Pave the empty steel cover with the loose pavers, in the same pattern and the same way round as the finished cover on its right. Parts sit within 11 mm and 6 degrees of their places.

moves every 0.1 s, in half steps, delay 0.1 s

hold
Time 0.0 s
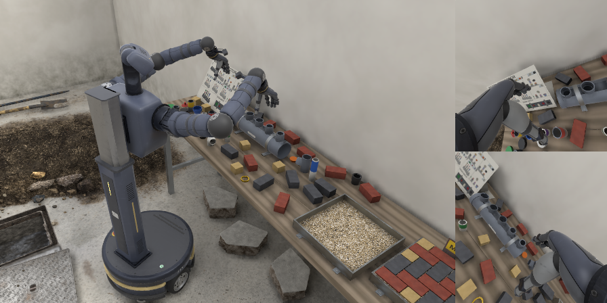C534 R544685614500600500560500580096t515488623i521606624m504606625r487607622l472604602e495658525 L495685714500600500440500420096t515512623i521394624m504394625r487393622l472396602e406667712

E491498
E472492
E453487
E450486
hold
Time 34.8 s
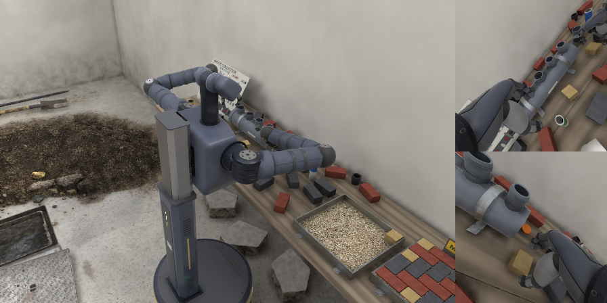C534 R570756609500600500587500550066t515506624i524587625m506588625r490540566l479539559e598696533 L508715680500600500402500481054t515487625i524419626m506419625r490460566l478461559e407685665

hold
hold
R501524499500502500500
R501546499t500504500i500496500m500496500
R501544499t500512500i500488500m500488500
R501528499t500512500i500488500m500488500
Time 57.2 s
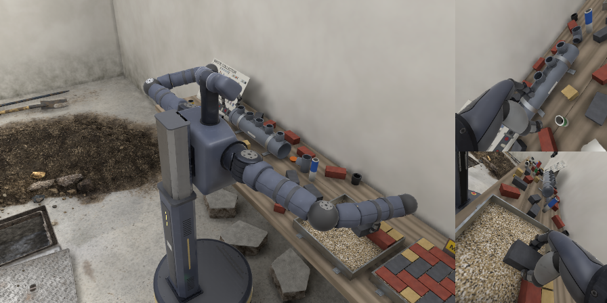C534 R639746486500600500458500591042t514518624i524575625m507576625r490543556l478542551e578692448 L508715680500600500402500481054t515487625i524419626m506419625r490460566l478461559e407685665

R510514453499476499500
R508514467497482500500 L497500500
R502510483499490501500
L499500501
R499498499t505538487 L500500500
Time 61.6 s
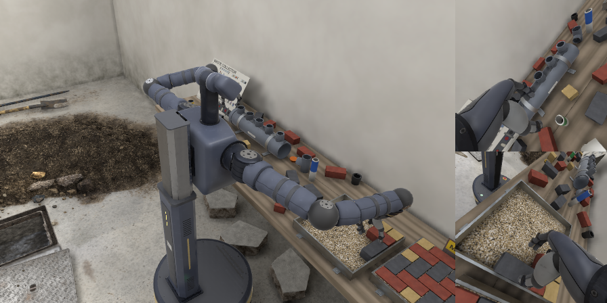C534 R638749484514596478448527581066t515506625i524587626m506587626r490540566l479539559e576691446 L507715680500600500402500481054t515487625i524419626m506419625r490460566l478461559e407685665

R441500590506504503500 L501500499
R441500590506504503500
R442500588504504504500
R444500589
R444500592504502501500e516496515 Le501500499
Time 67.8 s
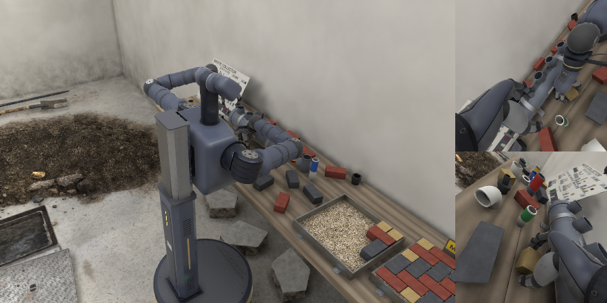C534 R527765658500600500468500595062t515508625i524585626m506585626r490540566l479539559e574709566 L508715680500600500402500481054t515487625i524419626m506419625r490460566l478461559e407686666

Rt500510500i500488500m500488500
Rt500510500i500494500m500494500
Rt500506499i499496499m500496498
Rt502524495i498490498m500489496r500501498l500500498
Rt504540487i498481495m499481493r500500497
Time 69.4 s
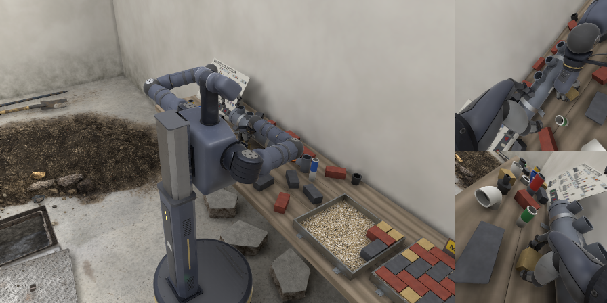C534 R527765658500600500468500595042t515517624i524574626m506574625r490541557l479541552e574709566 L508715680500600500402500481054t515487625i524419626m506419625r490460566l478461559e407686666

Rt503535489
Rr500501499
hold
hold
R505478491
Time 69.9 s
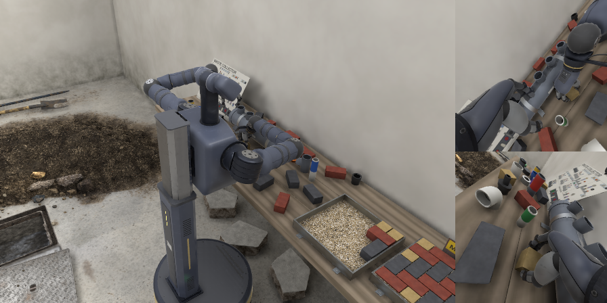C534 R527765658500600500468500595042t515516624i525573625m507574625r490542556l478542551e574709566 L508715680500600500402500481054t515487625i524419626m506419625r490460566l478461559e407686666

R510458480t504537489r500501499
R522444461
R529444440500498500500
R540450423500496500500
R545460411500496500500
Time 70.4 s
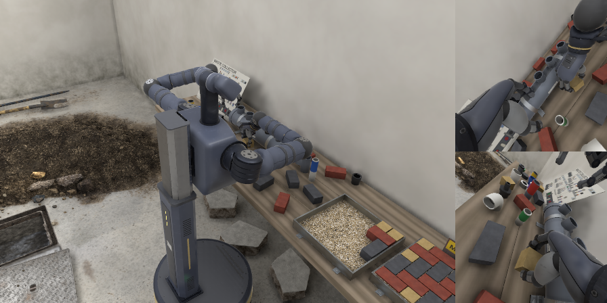C534 R533752646500600500467500594042t515517624i525574625m507574626r490543556l478542551e585703556 L508715680500600500402500481054t515487625i524419626m506419625r490460566l478461559e407686666

R547474405500496500500e559486410
R549486401e553488405
R550494400499496501500e544490403
R550496400
R550496400497496500500
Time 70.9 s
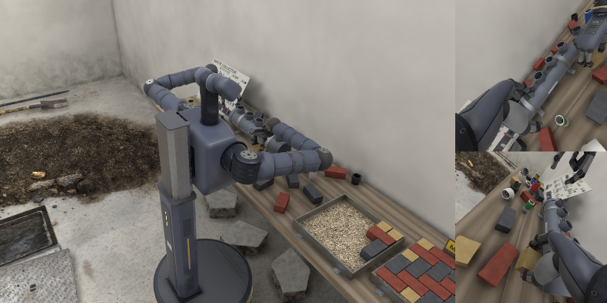C534 R546748620500600501464499593042t515517624i525574625m507574626r490543556l478542551e599701529 L508715680500600500402500481054t515487625i524419626m506419625r490460566l478461559e407686666

R549498401499496499500
R549498401500496500500t504536489
R550498400499496501500
R550496400499496501500
R550496402499496499500e488484382
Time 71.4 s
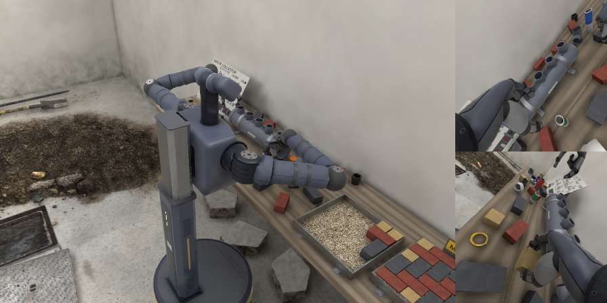C534 R560748593500600501461499592042t515516624i525573625m507574626r490543556l478542551e601700498 L508715680500600500402500481054t515487625i524419626m506419625r490460566l478461559e407686666

R550498402499496499500e478482384
R550498402e467486387
R550498402499496501500
R549498401
R549496401500496500500
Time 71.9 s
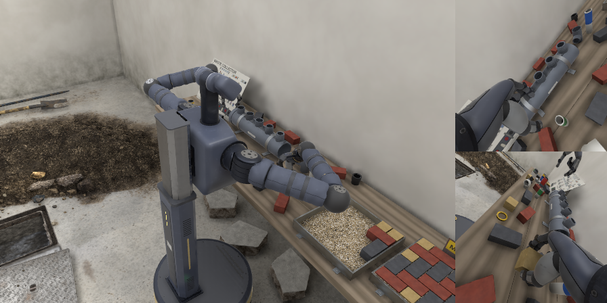C534 R573747566500600501458499591042t516516624i525573625m507574626r490543556l478542551e592697466 L508715680500600500402500481054t515487625i524419626m506419625r490460566l478461559e407685666

R550496402499496499500
R550498402497496500500
R550498402
R550496402500496500500
R550496402
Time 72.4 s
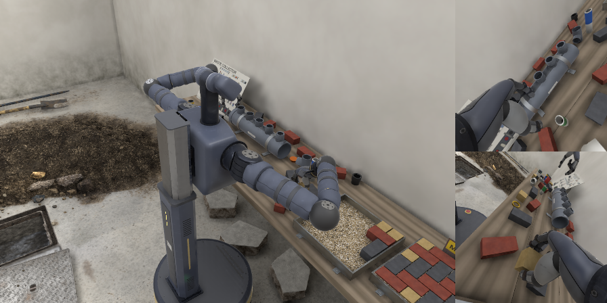C534 R587747540500600501455499589042t516516624i525573625m507574626r490543556l478542551e575692445 L508715680500600500402500481054t515487625i524419626m506419625r490460566l478461559e407685666

R550498402499496499500
R550498402499496499500
R549498404499496501500
R549496404499496501500e468496476
R550496402499496499500e474500482
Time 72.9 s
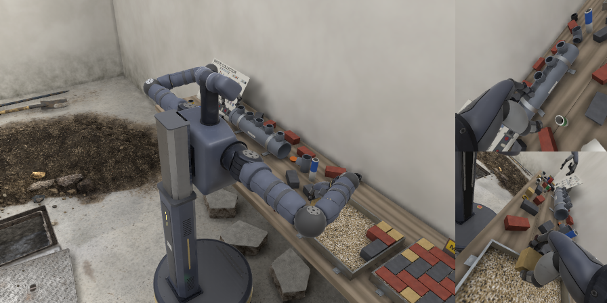C534 R600746513499600501452499588042t516516624i525573625m507574626r490543556l478542551e563688436 L508715680500600500402500481054t515487625i524419626m506419625r490460566l478461559e407686666

R550496402499496499500e479500487
R550498402
R549498401497496500500
R547498403
R547498405499496499500
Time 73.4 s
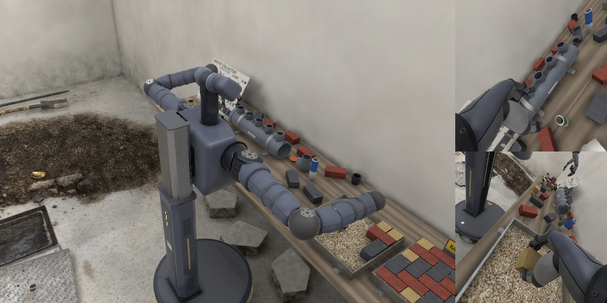C534 R613746486500600500450499586042t516516624i525573625m507574626r490543556l478542551e559688434 L508715680500600500402500481054t515487625i524419626m506419625r490460566l478461559e407686666

R546504413
R541510424499496499500
R531516442
R521518462
R510512482
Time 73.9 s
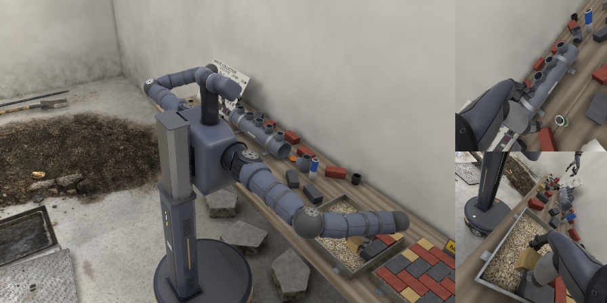C534 R623749468500600501448500585042t516516624i525573625m507574626r490543556l478542551e563689436 L508715680500600500402500481054t515487625i524419626m506419625r490460566l478461559e407686666

hold
hold
hold
R500498500
R499500499
R499512501
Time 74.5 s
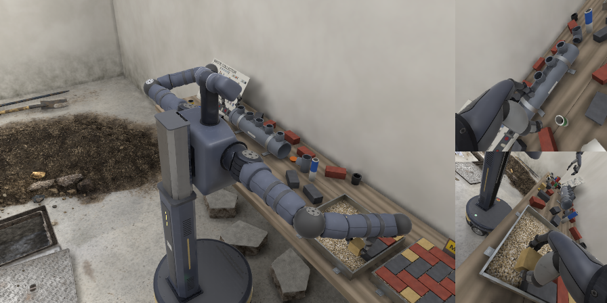C534 R623749467501600500448500585042t516516624i525573625m507574626r490543556l478542551e563689437 L508715680500600500402500481054t515487625i524419626m506419625r490460566l478461559e407686666

R497526503
R500538503
R503544503
R503538503
R503530503500500500500t503528494i498486497m499486496
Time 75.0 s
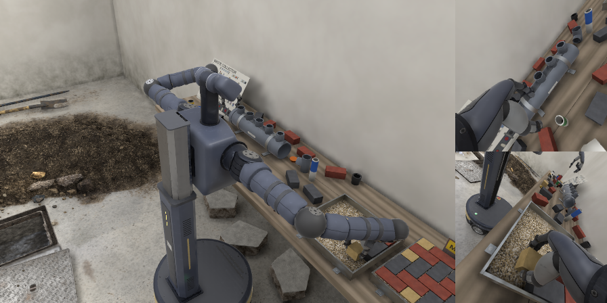C534 R623758468500600500448500585042t516516624i525573625m507574626r490543556l478542551e566690438 L508715680500600500402500481054t515487625i524419626m506419625r490460566l478461559e407686666

R501518501t501510499i499495499m499495499
R501508501t500499500i500501500m500501500
Rt500498500i500502500m500502500
R500502500499500499500t500498500i500503500m501504500
R501494501487498494500t500497500i500504500m500504500
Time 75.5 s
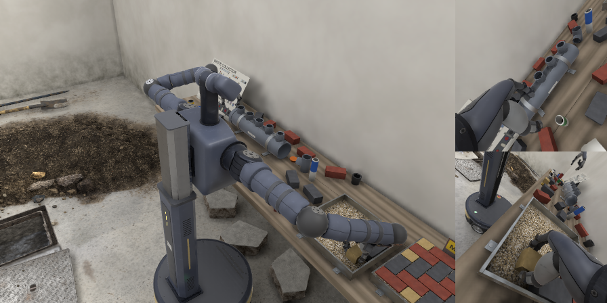C534 R624762468501600500448500585047t516513625i524576626m507576626r490543556l478542551e567690439 L507715680500600500402500481054t515487625i524419626m506419625r490460566l478461559e407686666

R502484504474498484500t499496500i500506500m500506500r500499502l501498502
R502480504469498480500t499498500m499504500r500498506l500498505
R504480501472498480500t499500500i499502500r500499504l500499504
R511488488482498487500r500499507l500499503
R517498478t500502500l500500502
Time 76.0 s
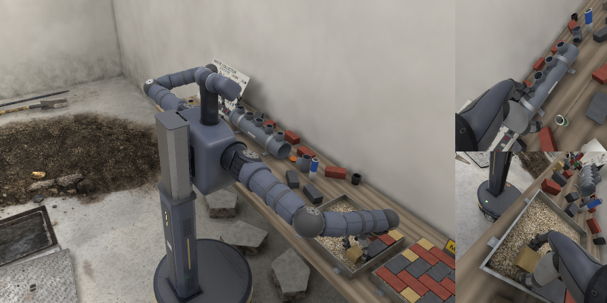C534 R625758468515596478448526581056t515511625i524582626m506582626r490541560l478540555e562688436 L507715680500600500402500481054t515487625i524419626m506419625r490460566l478461559e407686666

R517500475r500499505
R513500479l501500502
hold
R501500496m500499500l500500502
Rl500500502
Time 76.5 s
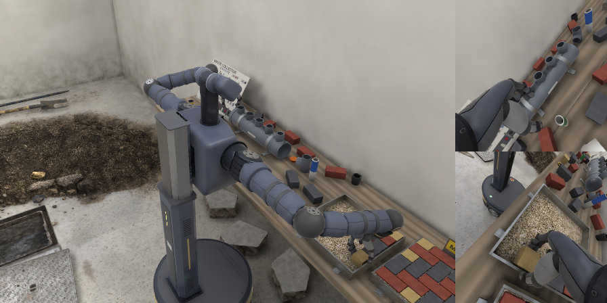C534 R628758463516596477448528581055t515512625i524582626m506582626r490540566l479539558e563689437 L508715680500600500402500481054t515487625i524419626m506419625r490460566l478461559e407686666

R500500500
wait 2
R501500501
hold
R501500501
R500500503
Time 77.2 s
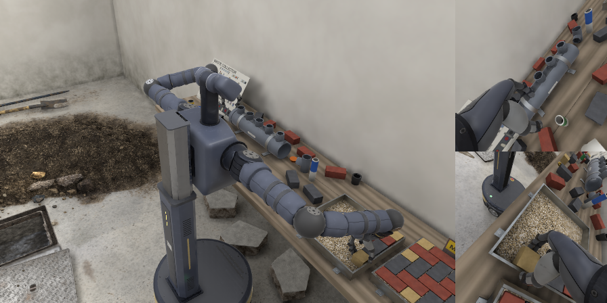C534 R628758463515596477448528581054t515512625i523581626m506582626r490540566l479539560e564689437 L508715680500600500402500481054t515487625i524419626m506419625r490460566l478461559e407686666

hold
hold
R499476501t500494500i500506500m500506500
R493456507
R477458528501500501500
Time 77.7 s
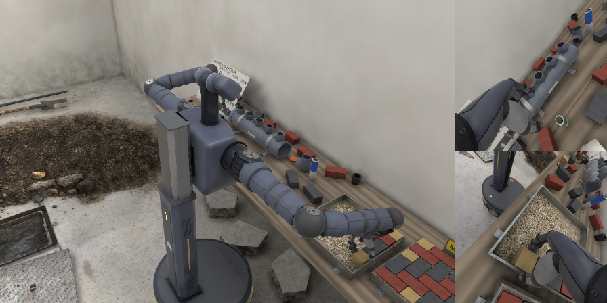C534 R628753464516596477448528581063t515508625i524586626m506586626r490540566l479539560e563688436 L508715680500600500402500481054t515487625i524419626m506419625r490460566l478461559e407686666

R462472554503498503500
R449484575504496504500e485500489
R441494587504496504500e487504491
R437500588504498504500
R435500587506498505500
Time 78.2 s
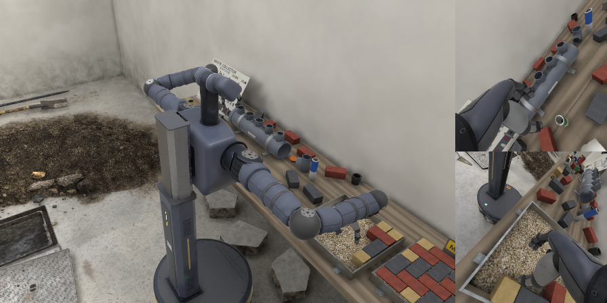C534 R614749484514597480445524580066t515506625i524587626m506587626r490540566l479539560e559688434 L508715680500600500402500481054t515487625i524419626m506419625r490460566l478461559e407686666

R437500588507498504500
R438500590507498504500
R438500590506498505500
R438500590506498505500
R438500590507496504500
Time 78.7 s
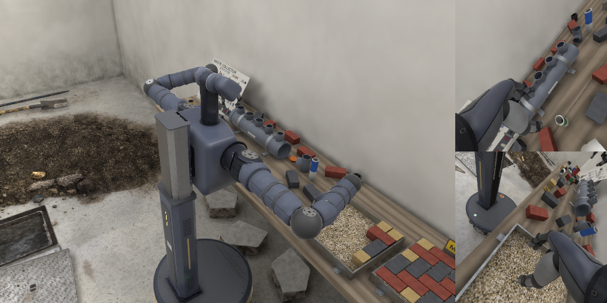C534 R597749508510598485443518580066t515506625i524587626m506587626r490540566l479539560e562689436 L508715680500600500402500481054t515487625i524419626m506419625r490460566l478461559e407686666

R438500587507496504500
R438500587507498504500
R438500590506498505500
R438500590506496505500
R438500590507496504500
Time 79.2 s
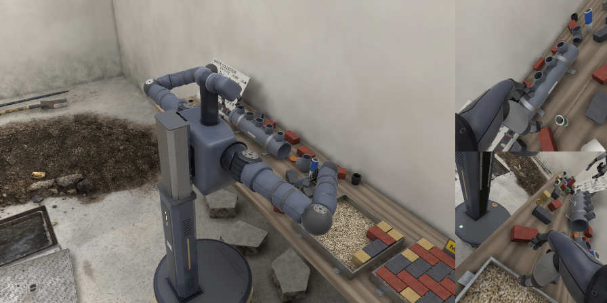C534 R580749532507599491440511579066t515506625i524587626m506587626r490540566l479539560e574692444 L508715680500600500402500481054t515487625i524419626m506419625r490460566l478461559e407686666

R437500588506498503500e558516558
R437500588504498504500e562514566
R440500588506498505500e561512579
R438500590506498505500e558518585
R437500588507496504500
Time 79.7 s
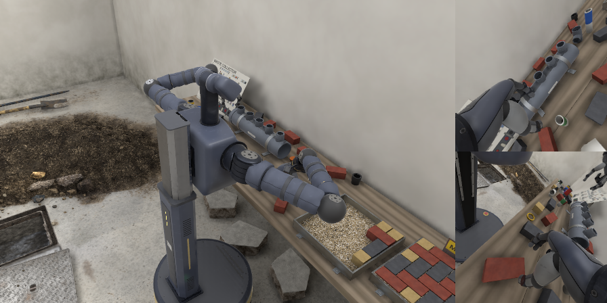C534 R563750557503600495438506578066t515506625i524587626m506587626r490540566l479539560e590697464 L508715680500600500402500481054t515487625i524419626m506419625r490460566l478461559e407686666

R438502587507496504500
R445510579506498503500
R453520568504498504500
R466528547
R479528529
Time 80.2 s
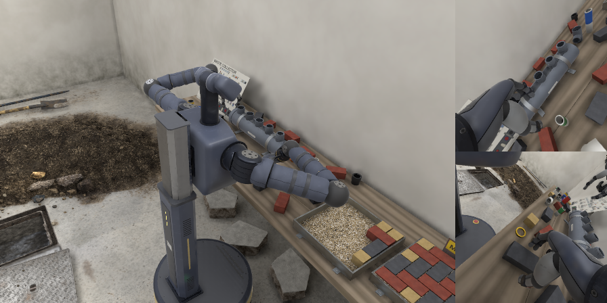C534 R549753577500600499435501576066t515506625i524587626m506587626r490540566l479539560e599704488 L508715680500600500402500481054t515487625i524419626m506419625r490460566l478461559e407686666

R489518512
R497506503503500500500
hold
R500500500
R500504500
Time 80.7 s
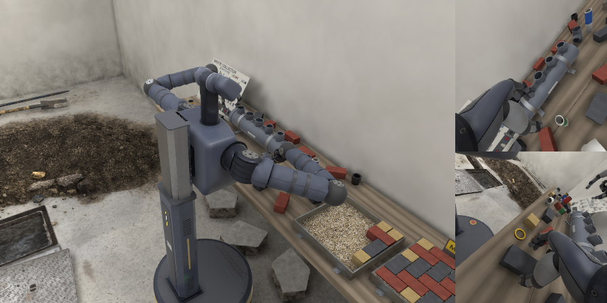C534 R548756578500600500435500576066t515506625i524587626m506587626r490540566l479539560e599706490 L508715680500600500402500481054t515487625i524419626m506419625r490460566l478461559e407686666

R500526500e499506501
R500546500500502500500t500504500i500496500m500496500
R500542500t500512500i500489500m500488500
R501526499i500489500m500488500
R501512499t500510500i500488500m500487500
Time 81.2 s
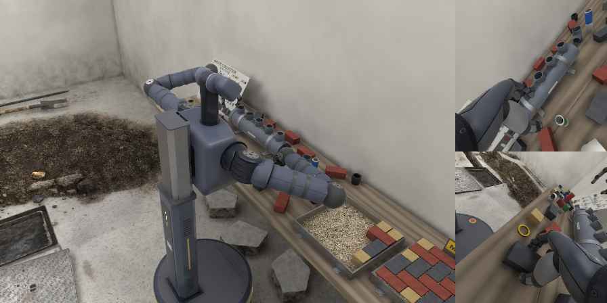C534 R548764578500600500436500577048t515515625i524578626m506578626r490540566l479539560e598709490 L508715680500600500402500481054t515487625i524419626m506419625r490460566l478461559e407686666

Rt500498500i500495500m500494500
Rt500506499i500497499m500496498
Rt502525494i499489497m500489495r500500498l500500498
Rt504541487i498482496m499482493r500500497
Rt504544484i498479495m499479492l501500497
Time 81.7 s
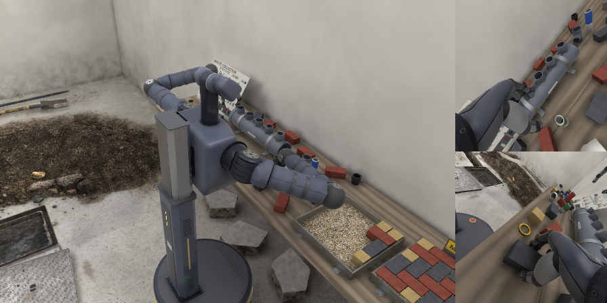C534 R548765578500600500436500577043t515517624i524575625m506575625r490540565l479539558e598709490 L508715680500600500402500481054t515487625i524419626m506419625r490460566l478461559e407686666

Rt504544484i498476494m499476492r500500497
Rr500500497l501501497
R497500500t504544483r500500497
Rt504544484i497477494r500500497l500500498
R499500499t504542485i497479494m499478492r500500497l500500498
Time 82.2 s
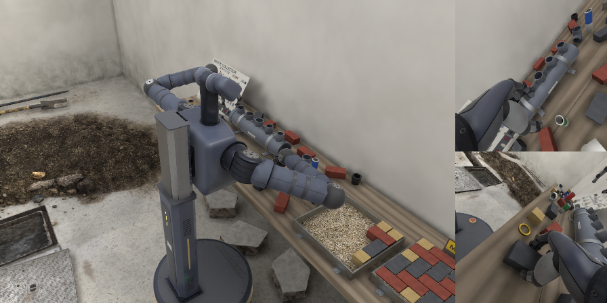C534 R548765578500600500436500577042t515517624i524574625m506574626r491540560l479540554e598709490 L508715680500600500402500481054t515487625i524419626m506419625r490460566l478461559e407686666

Rt504540486m499479492l500500498
Rt504538487i498481495m499480493r499501498l500501498
Rt504537488m499481493
R504488496t504536489l500501499
R510468492t503536489i499482496r500501499l500501499
R525450485500502500500
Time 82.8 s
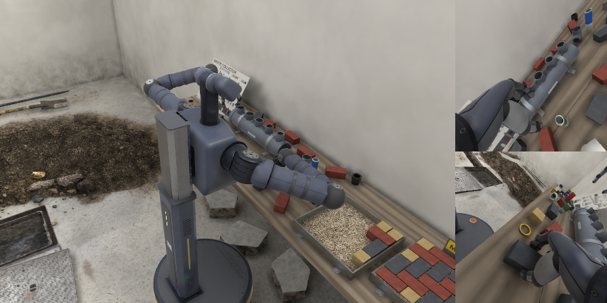C534 R548763578500600500436500577042t516517625i523574625m506574625r490541557l479541552e598708488 L508715680500600500402500481054t515487625i524419626m506419625r490460566l478461559e407686666

R545440471m500482494r500501499
R564442458500502500500
R578452449500502500500
R586468443500504500500t502535489r500502499
R590482441
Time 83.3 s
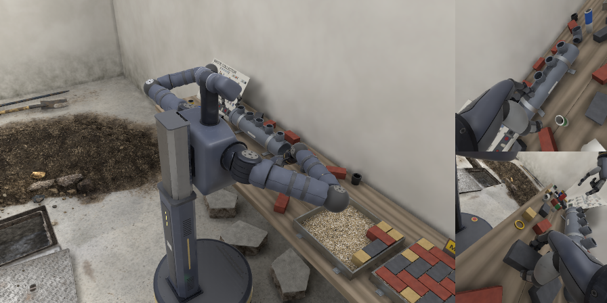C534 R564750568500600500438500578042t516517624i524574626m506574626r490542556l478542551e593699470 L508715680500600500402500481054t515487625i524419626m506419625r490460566l478461559e407686666

R592490440500502500500
R593494441500502500500e470484449
R593496441497504500500e477482463
R592496440
R592496440499504499500
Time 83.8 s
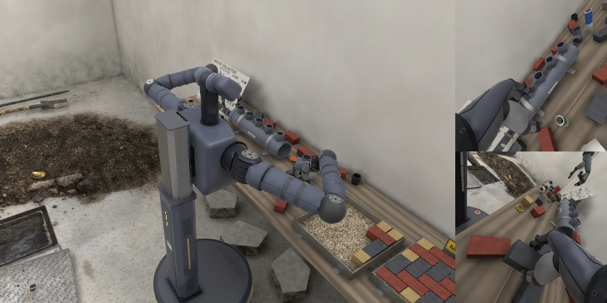C534 R589748551500600500440500580042t515517624i524574626m506574626r490543556l478542551e586696457 L508714680500600500402500481054t515487625i524419626m506419625r490460566l478461559e407686666

R592496440
R592496440500502500500
R592496440500504500500
R592498440
R592498440499502499500
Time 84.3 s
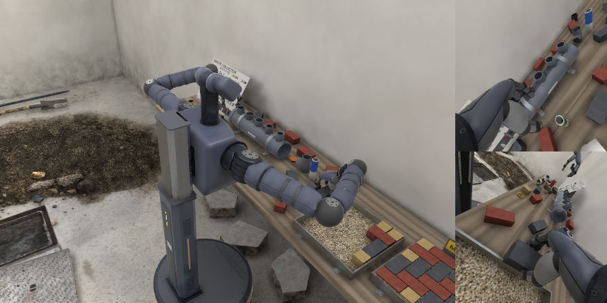C534 R614748535499600501443499582042t515517624i524574626m506574626r490543556l478542551e584696455 L508715680500600500402500481054t515487625i524419626m506419625r490460566l478461559e407686666

R590496441499504499500e514498518
R590496441e517498523
R588500444499502499500e524500533
R581506449499502499500
R566510460
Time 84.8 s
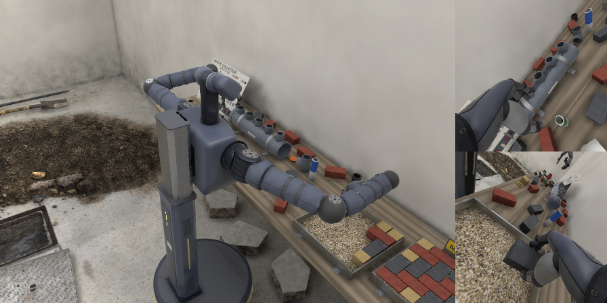C534 R638748519499600501445499583042t515517624i524574626m506574626r490543556l478542551e589696462 L508715680500600500402500481054t515487625i524419626m506419625r490460566l478461559e407686666

R545514471499502499500
R526514483
hold
L497500500
R499496501
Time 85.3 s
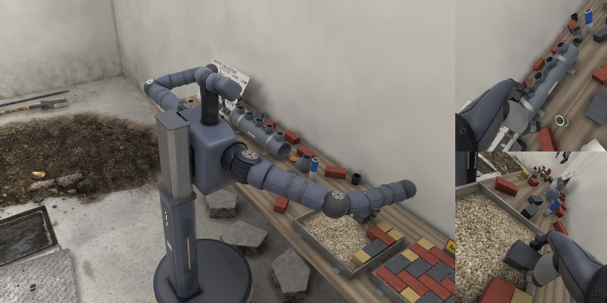C534 R647751513500600500446499584042t515517624i524574626m506574626r490543556l478542551e592698467 L508714680500600500402500481054t515487625i524419626m506419625r490460566l478461559e407686666

hold
R499504501
R497518500 L500500500
R499528499
R500526500
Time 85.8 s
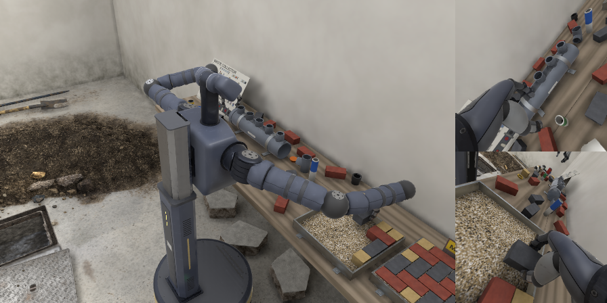C534 R647754513500600500446500584042t515517624i524574626m506574626r490543556l478542551e592699467 L508715680500600500402500481054t515487625i524419626m506419625r490460566l478461559e407686666

R501524501
R503522503
R503522503t501519496i499491498m500490497
R500514503t500501500i500499500m500499500
Rt500499500i500502500m500501500
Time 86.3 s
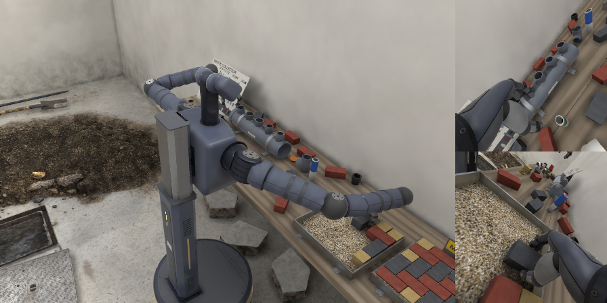C534 R648761514500600500446500584043t515516624i524574625m506574626r490543556l478542551e592702469 L508715680500600500402500481054t515487625i524419626m506419625r490460566l478461559e407686666

Rt500498500i500503500m500503500
R500498500493500496500t500498500i500504500m500504500
R499490501479500487500t500494500i500507500m500508500r500499502l500499501
R499482501472500480500t500496500i500505500m500505500r500498504l501498503
R497482500469500480500t500499500i500502500m500502500r500497505l500498505e494474486
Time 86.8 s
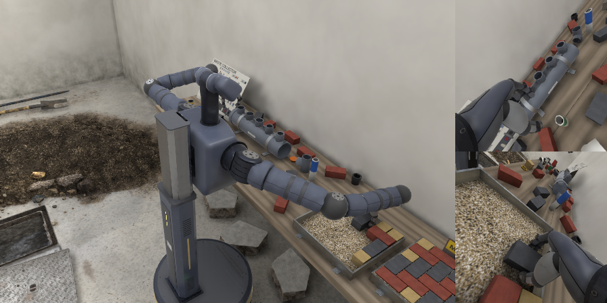C534 R648760514506599491446511583055t515510625i524581626m506581626r490542557l478541552e591699466 L508715680500600500402500481054t515487625i524419626m506419625r490460566l478461559e407686666

R504486493477500484500t500502500r500499506e497480492
R513494479488500492500e500490497
R516500474t500502500r500500504l501500502
R517500475i500498500m500498499
R510500482r500500502l500500502
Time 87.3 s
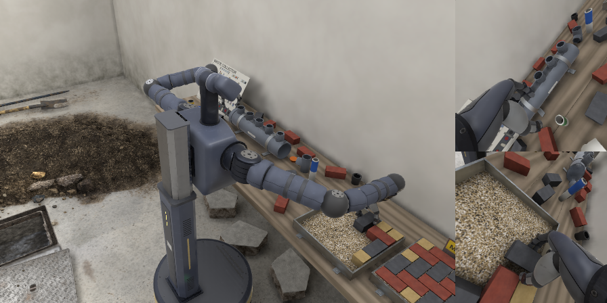C534 R650758509515596477448527581056t515512625i524583626m506583626r490540564l479539557e591696466 L508715680500600500402500481054t515487625i524419626m506419625r490460566l478461559e407686666

R505500491l500500502
Ri500498500
Rm500498500
hold
Ri500498500
hold
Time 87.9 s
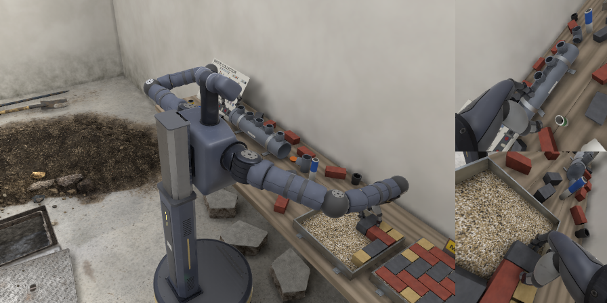C534 R651758508515596477448527581054t515512625i524581626m506581625r490541566l479539559e591697466 L508715680500600500402500481054t515487625i524419626m506419625r490460566l478461559e407686666

Ri500498499
R501500501
Rm499499500
Ri499500500m499500500
Rm500501500
R500496500t500496500i499504500m501505500
R499478501t500494500i500507501m501507500
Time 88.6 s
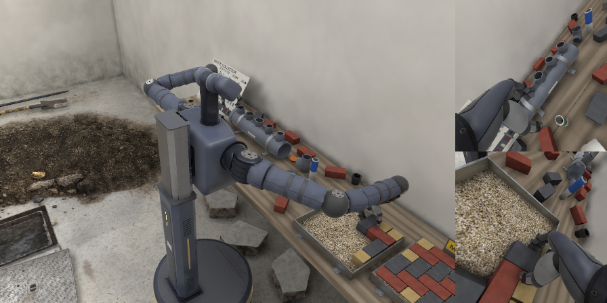C534 R652757508515596477448527581055t515512625i523581625m506582625r490541566l479539559e592697466 L508715680500600500402500481054t515487625i524419626m506419625r490460566l478461559e407686666

R496458510m500505500
R493458537501508501500i501503500
R491472567504516504500
R491486591507524504500
R490494604509526502500e516500530
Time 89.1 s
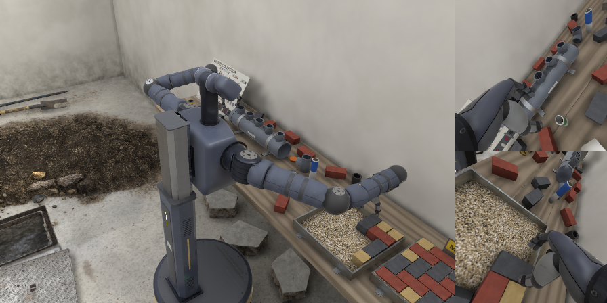C534 R650749521511597479456524587065t515506625i524587625m506587625r490541566l479539559e593695469 L508715680500600500402500481054t515487625i524419626m506419625r490460566l478461559e407686666

R490500607510528504500e516498533
R490500607510528504500
R489500608510528504500
R489500608510528501500
R487500607510528501500
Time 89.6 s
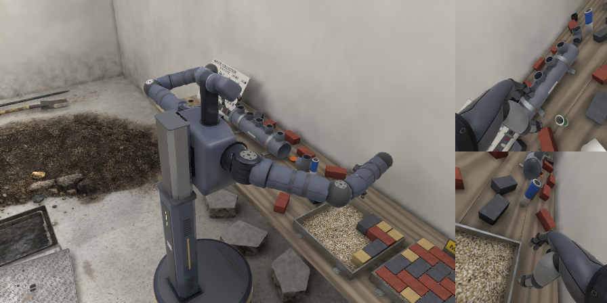C534 R647749550503599485480515597065t515506625i524587625m506587625r490541566l479539559e598696480 L508715680500600500402500481054t515487625i524419626m506419625r490460566l478461559e407686666

R487500607510528501500
R487500607510528501500e511502545
R487500607511528499500e513498549
R487500607511528499500e511498553 L500500500
R489502605510528498500
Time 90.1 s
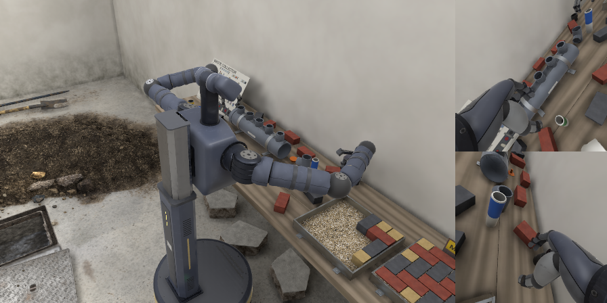C534 R643750580499600494506506600065t515506625i524587625m506587625r490541566l479539559e601697493 L508715680500600500402500481054t515487625i524419626m506419625r490460566l478461559e407686666

R490510598510524498500
R490520583508522500500
R492528557506516500500
R496528534504510498500
R499518516
